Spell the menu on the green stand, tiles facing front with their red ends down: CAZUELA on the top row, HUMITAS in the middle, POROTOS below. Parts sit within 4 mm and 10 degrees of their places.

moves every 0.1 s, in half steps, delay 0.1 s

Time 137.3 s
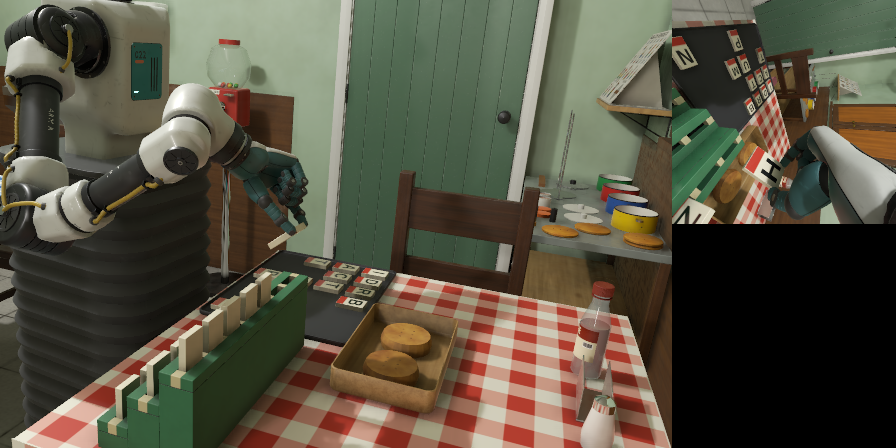C517 R486567460564573476533503595019t515523624i515568625m506544563r490543556l478542551e388572456

hold
hold
B500501500
B498507502
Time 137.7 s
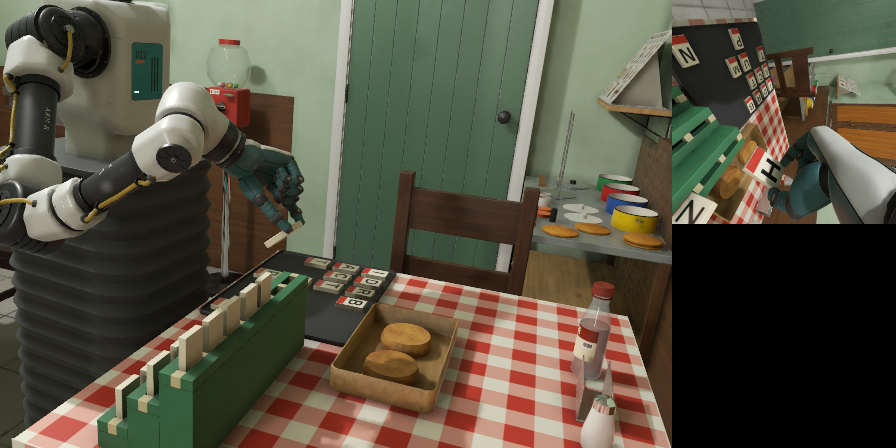C517 R486567459564573475533503594019t515523624i515568625m506544563r490543556l478542551e388572456

B495518507
Rt501518495m500501500 B491531512
B488542515
B486549517
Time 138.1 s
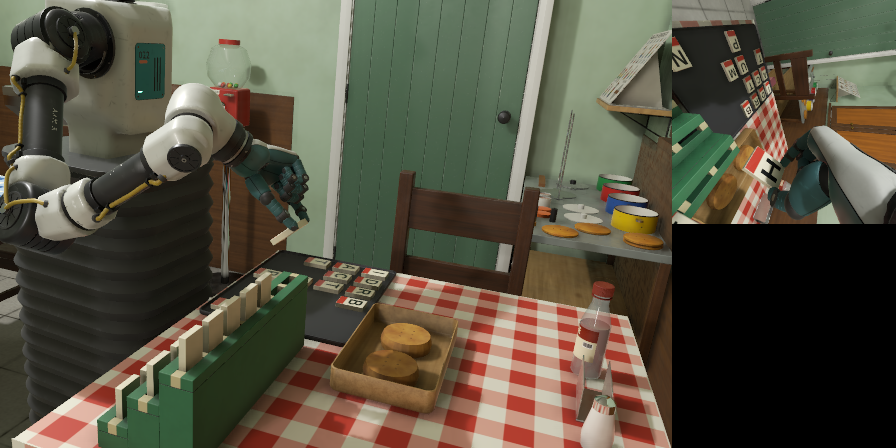C517 R490567470564573477531503595019t515523624i515568625m506545563r490543556l478542551e393572468

B486552518
B486551518
B487545517
B490536514
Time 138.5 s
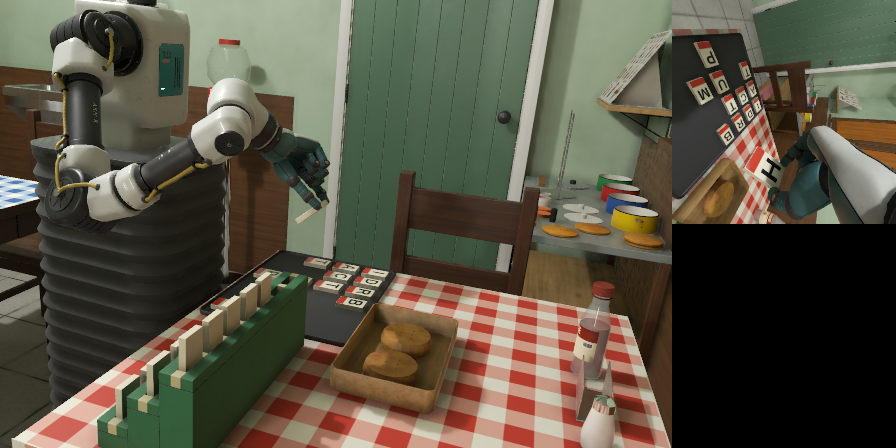C517 R497567499565573480526503597019t515523624i515568625m506545563r490543556l478542551e400572489

B493524509
Rt500517496 B497511504
hold
hold
